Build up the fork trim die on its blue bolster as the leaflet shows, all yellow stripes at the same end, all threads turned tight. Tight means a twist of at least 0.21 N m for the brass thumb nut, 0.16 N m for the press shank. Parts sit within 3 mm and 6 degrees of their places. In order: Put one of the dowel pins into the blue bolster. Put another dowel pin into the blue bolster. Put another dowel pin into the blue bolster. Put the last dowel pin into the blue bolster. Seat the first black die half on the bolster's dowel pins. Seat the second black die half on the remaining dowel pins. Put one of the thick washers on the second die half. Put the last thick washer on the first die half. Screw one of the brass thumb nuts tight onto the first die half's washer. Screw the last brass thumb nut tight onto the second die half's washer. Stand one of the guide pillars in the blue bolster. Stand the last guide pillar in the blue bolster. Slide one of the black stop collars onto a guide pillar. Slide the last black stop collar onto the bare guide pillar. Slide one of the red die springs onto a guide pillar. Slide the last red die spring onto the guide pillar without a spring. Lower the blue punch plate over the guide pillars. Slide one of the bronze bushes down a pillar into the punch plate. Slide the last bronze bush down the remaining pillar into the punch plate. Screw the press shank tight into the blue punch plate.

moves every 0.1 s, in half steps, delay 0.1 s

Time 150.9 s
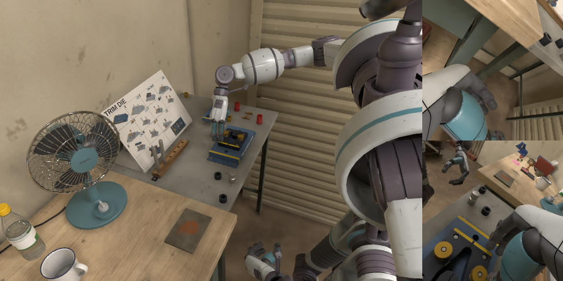C539 R505692500501600499466500406044t513522653i533586655m509587655e618616539 L541731383546540579584453475040t521473653i530412655m506412654e578660232

R522502505t509496501
R521500496t508502500
R517500492t506506500
R514500487t504508500
R508502483t503511499
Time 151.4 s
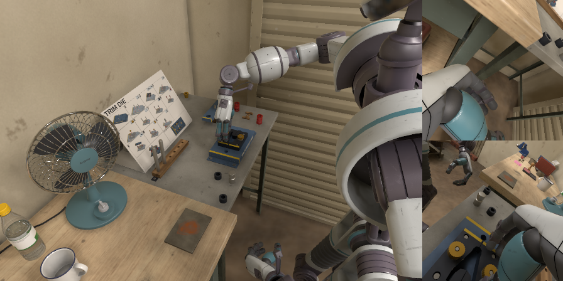C539 R510692499501600500466500406048t523517654i533586655m509587655e622613540 L541731383546540579584453475040t521473653i530412655m506412654e578660232

R502500480t501513499
R498500480t500514499
R490500481t497515498
R484500484t495514498
R479498490t493510498
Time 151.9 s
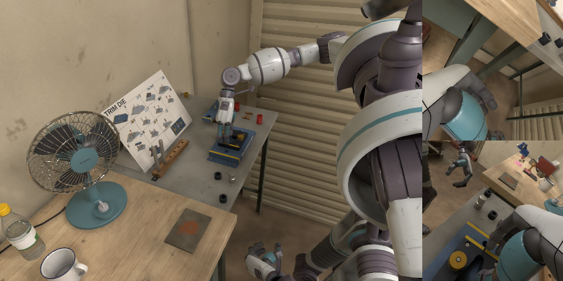C539 R509692495501600500465500406035t528530653i533586655m509587655e621614540 L541731383546540579584453475040t521473653i530412655m506412654e578660232

R476498497t492507499
R477500505t491502499
R481502510t494498500e484504500
R486502515t496494501e490500501
R490500517t498492501
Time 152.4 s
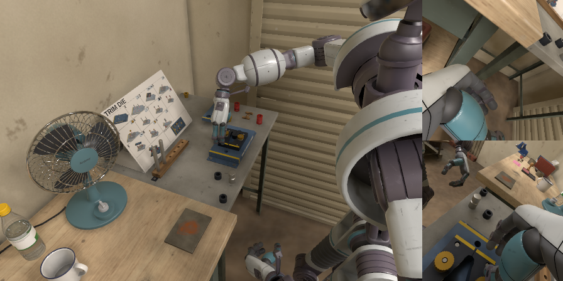C539 R504692495501600499465500406027t519539651i533586655m509587655e617616539 L541731383546540579584453475040t521473653i530412655m506412654e578660232

R498502520t499490502
R504502521t500488502
R510502521t501486502
R516504518t503484503
R522504515t505482503
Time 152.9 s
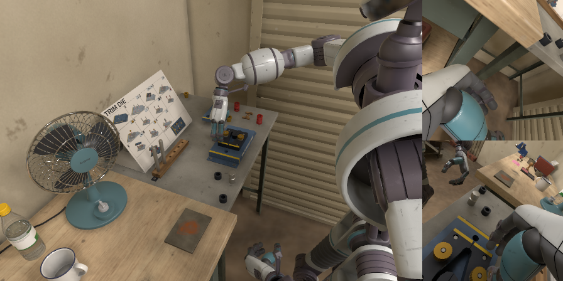C539 R504691499501600499466500406030t514536651i533586655m509587655e617615539 L541731383546540579584453475040t521473653i530412655m506412654e578660232

R525504507t507483503
R528506501t510487502
R527506493t513495502
R522502486t513502501
R514498482t508505500
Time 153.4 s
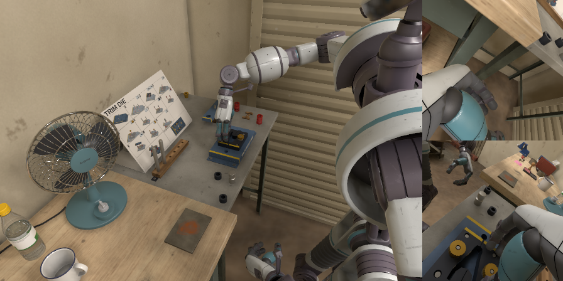C539 R510692499501600500466500406048t524518654i533586655m509587655e622612540 L541731384546540579584453475040t521473653i530412655m506412654e578660232

R509500479t503507499
R501502476500500500500t496508499
R493500477t495507499
R484500480t494506499
R478500485
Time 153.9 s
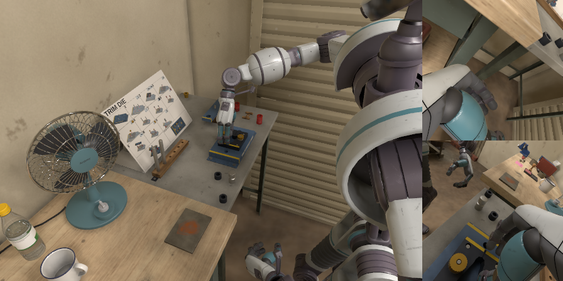C539 R510692494501600500465500406038t525528653i533586655m509587655e621613540 L541731383546540579584453475040t521473653i530412655m506412654e578660232

R470500495t494504500
R468500502t491504499
R466500512t489505499
R471502521t487502499
R483502526t493498500
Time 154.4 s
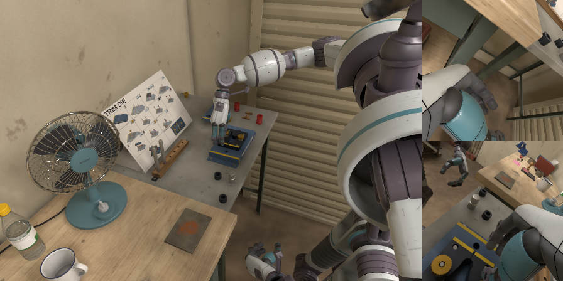C539 R503692494501600500465500406033t519533653i533586655m509587655e616618539 L541731383546540579584453475040t521473653i530412655m506412654e578660232

R495500530t500498500
R503498529t504497501
R511500527t505498501
R520500522t505497501
R526502515t505496501
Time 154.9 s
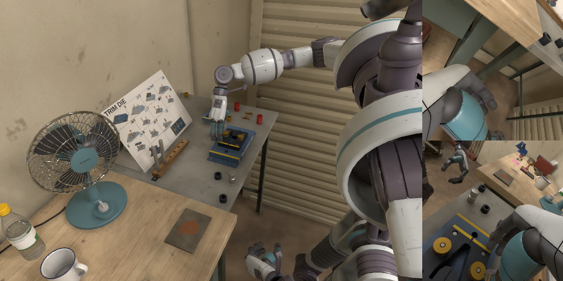C539 R504692501500600500466500406033t517532653i533586655m509587655e617616539 L541731383546540579584453475040t521473653i530412655m506412654e578660232

R534504506t507495501
R532504504t508497501
R522500505t508500500
R509500507t504502500
R503502510t499502500
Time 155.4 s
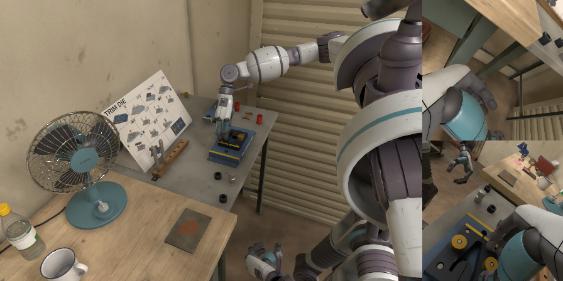C539 R510692503501600500466500406039t525527654i533586655m509587655e622612540 L541731383546540579584453475040t521473653i530412655m506412654e578660232

R501502510t497502500
R501502506
R502500502
Rt499500500
hold
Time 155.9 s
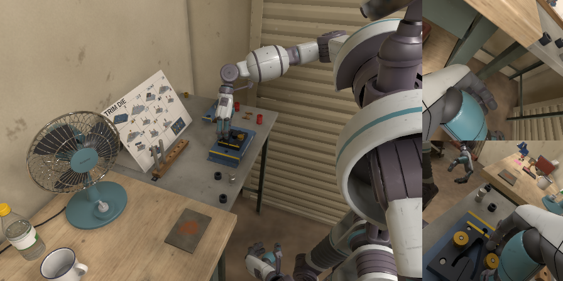C539 R510692505501600500466500406037t522529654i533586655m509587655e622612540 L541731383546540579584453475040t521473653i530412655m506412654e578660232

R498500500500502500500t499504500i500497500m500496500
R500500500500504500500t500506500i500495500m500495500
R500500500500506500500t500506500m500495500
R500500500500508500500t500505500i500495500m500495500
R500500500500508500500t500505500i500495500m500495500
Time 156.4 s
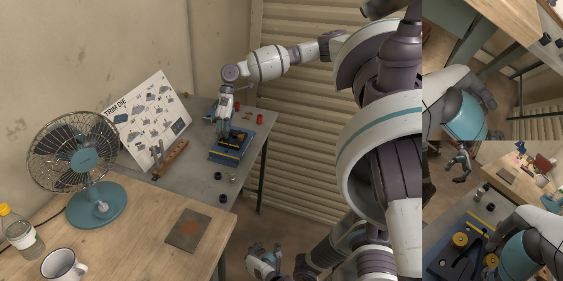C539 R510692505501600500462500408026t522535654i533581655m509581655e623611540 L541731383546540579584453475040t521473653i530412655m506412654e578660232

R500500500500506500500t500500499i500495500m500495500
R500500500500510500500i500495500m500495500
R500500500500520500500i500498500m500500499
R500500500500528500500t501514497i500496498m500495497
R502500500500534502500t502526493i499491496m499490495
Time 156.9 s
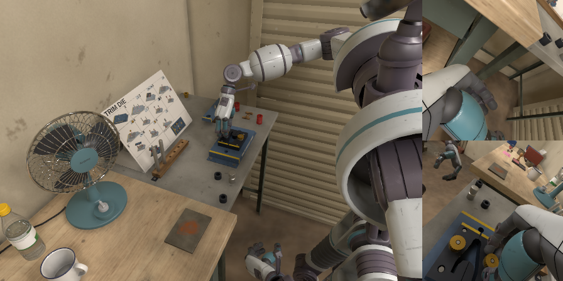C539 R510692505501600500449501414021t521535653i534576655m509577654e626608540 L541731383546540579584453475040t521473653i530412655m506412654e578660232

R500500500500538502500t503529491i498489496m499488495
R500498498500540502500t503522493i498491497m499490496
R498498498500540502500t504521494
R498498498500540502500t506524492i498490497m499488495
R498498498500542500500t508528491i498489497m499487495
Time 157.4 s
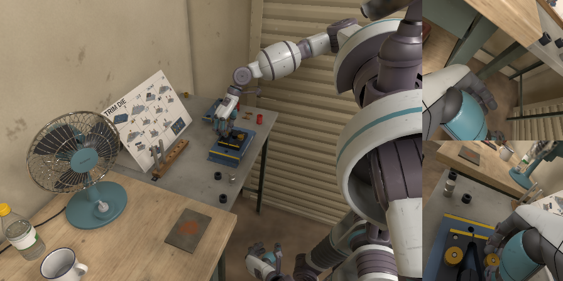C539 R510693505501600500423501437017t517538653i534574654m509577654e632600541 L541731383546540579584453475040t521473653i530412655m506412654e578660232

R498498500500542500500t509531489i498488496m499485494
R498498500500540502500
R498498500500540502500t510531489
R498498500500536502500t511530489
R498498500500526500500
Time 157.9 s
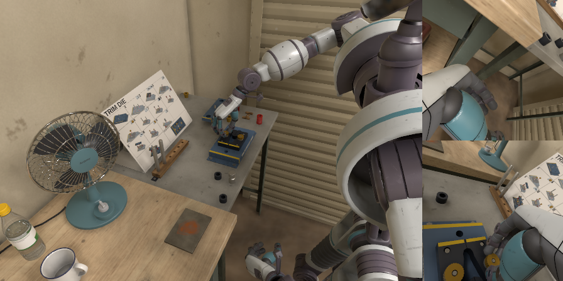C539 R510693505501600499406500467016t516539652i534573654m509577654e635595541 L541731383546540579584453475040t521473653i530412655m506412654e578660232

R498498500500518500500
R496498500500514500500t514530489i497489496m499484493
R498498500502514500500
R498498498502514500500
R498498498500514500500
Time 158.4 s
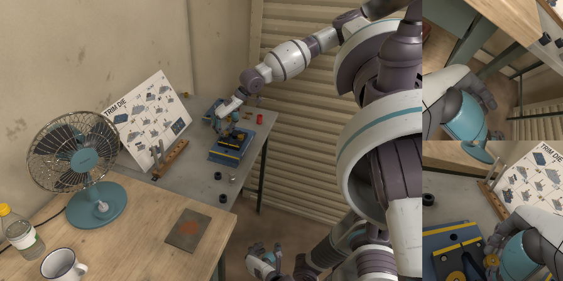C539 R510693505500600500402500480015t516539652i534573654m508576654e636594541 L541731383546540579584453475040t521473653i530412655m506412654e578660232

R498498498500516500500t515531489
R498498498500516500500
R498498498500514500500t516531488i497488495
R498498498500514500500
R500500500500496500500t517531488
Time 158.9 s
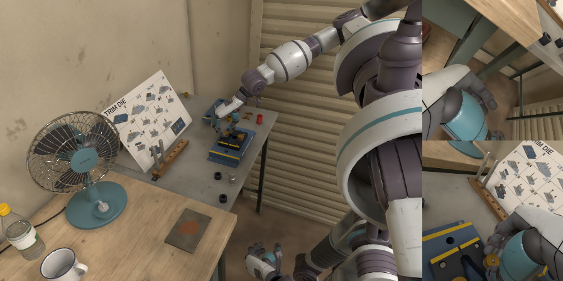C539 R510693505500600499400500492015t516539652i534574654m508576654e636594541 L541731383546540579584453475040t521473653i530412655m506412654e578660232

R500500498500492500500
hold
Rt517531489i496486495
hold
R500500500500500500500
R500500500
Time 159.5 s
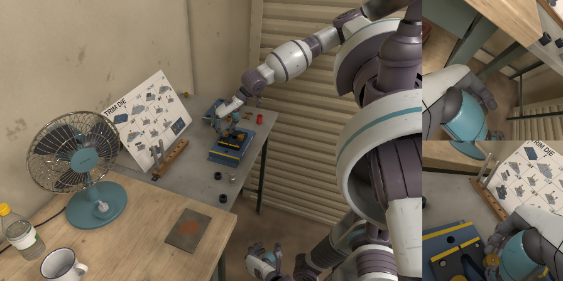C539 R510693505500600499401499487016t517539653i534575654m508576654e636593541 L541731383546540579584453475040t521473653i530412655m506412654e578660232

hold
Rt517531488
R500500500500500500500
hold
hold
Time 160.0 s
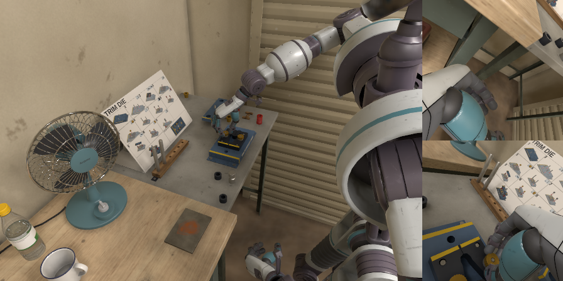C539 R510693505499600499401499485016t519539653i534575654m508576654e636593541 L541731383546540579584453475040t521473653i530412655m506412654e578660232

hold
R498500498500498498500t513525492i497488496m500489495
R498500498500492498500t505510497i499495498m500495498
R498500500500488498500t491499500i501501500m501500500
R500500500500486500500t491498500m500501500
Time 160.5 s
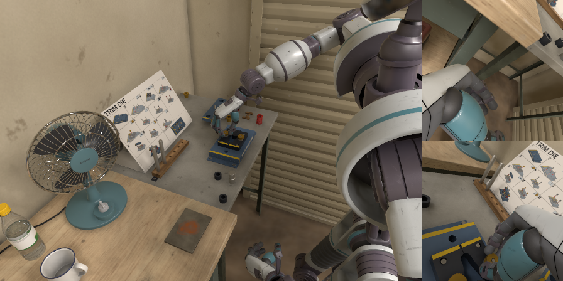C539 R510693505500600499402500480017t526538653i534575654m508577654e636594541 L541731383546540579584453475040t521473653i530412655m506412654e578660232

R500500500502484500500i500502501
R500500502500482500500t495500499i500502500m500501499
R500502500500482500500t498499499i500503500m500502500
R500498502500484500500t499496499i500506500m500506500
R500488500t501496500m501505500
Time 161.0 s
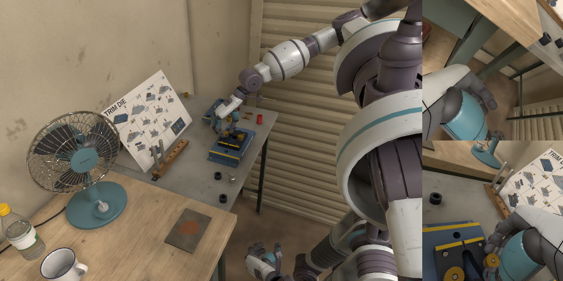C539 R510693505500600500406500465025t519535653i534579654m508581654e635595541 L541731383546540579584453475040t521473653i530412655m506412654e578660232

R496472498m501502500
R485458490t502500500m501500500
R466448480500502500500t501501500
R442448465500504500500
R423452453500506502500
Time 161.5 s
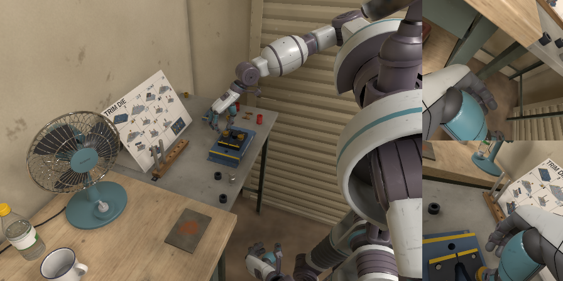C539 R503682501500600499406500466030t521533653i534583655m509583654e632598541 L541731383546540579584453475040t521473653i530412655m506412654e578660232

R411456447500508502500
R408460445500508502500
R406464443500508504500
R408468443500508504500
R408472443500508504500e398568478
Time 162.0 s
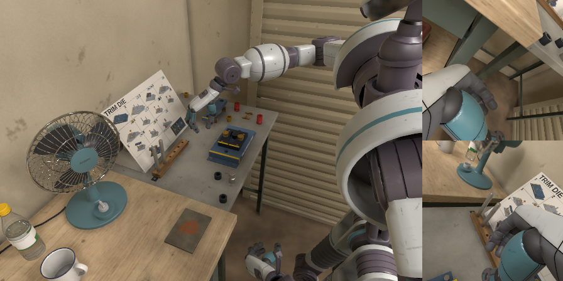C539 R480672486498600498404498472029t521533653i534583655m509583654e611621538 L541731383546540579584453475040t521473653i530412655m506412654e578661232

R406474443502508504500e392560473
R404478443502508504500e391556467
R404478443502508504500
R404484441500508504500
R406490441500508504500
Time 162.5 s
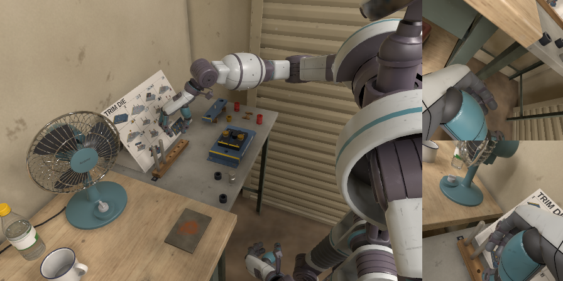C539 R452666470496600498402495480029t521533653i534583655m509583654e583635529 L541731383546540579584453475040t521473653i530412655m506412654e578661232

R417496448502506504500
R432500458502506504500
R453504472
R472506483
R489504493
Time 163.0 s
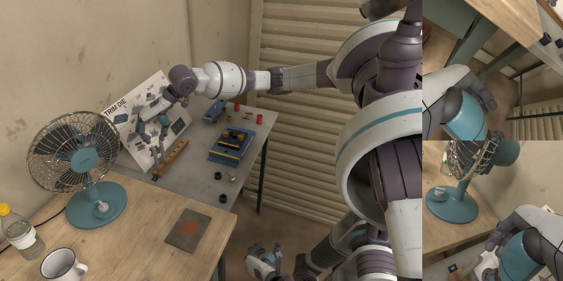C539 R439666461494600499402494483029t521533653i534583655m509583654e566640520 L541731383546540579584453475040t521473653i530412655m506412654e578661232

hold
hold
R501506492t500502500i500497500m500497500
R500510484t501502500i500499500m500499500
R500520482t501512498i499494499m500495499
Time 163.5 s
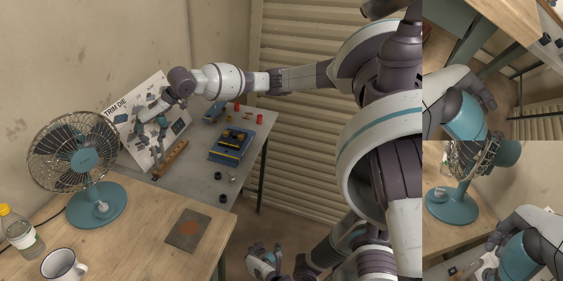C539 R438668460494600499402494483026t521534653i534581655m509581654e565641519 L541731383546540579584453475040t521473653i530412655m506412654e578660232

R499528488500500502500t500501500i500499500m500498500
R501538494t500503499i500497499m500498499
R500542498t501510497i499493498m499494498
R500536500t500498500i500501500m500500501
R500526500t500503500i500499500m500498500
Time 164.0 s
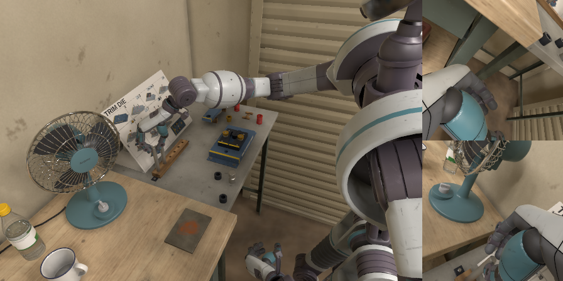C539 R438676458493600499402493483011t522544651i533575653m509576653e567645517 L541731383546540579584453475040t521473653i530412655m506412654e578660232

R500512500t499492503i501505502m500504502
hold
hold
hold
Rt500503500i500497500m500498500
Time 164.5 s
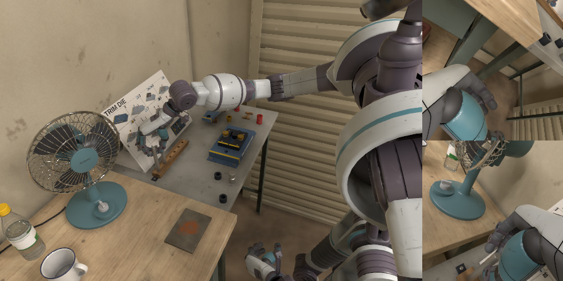C539 R438678458493600499402493483022t521536653i534580655m509580655e567646517 L541731383546540579584453475040t521473653i530412655m506412654e578660232

Rt500506500i500494500m500494500
Rt500506500i500494500
Rt500505500i500494500m500494500
Rt500505500i500494500m500494500
Rt500505500i500493500m500494500
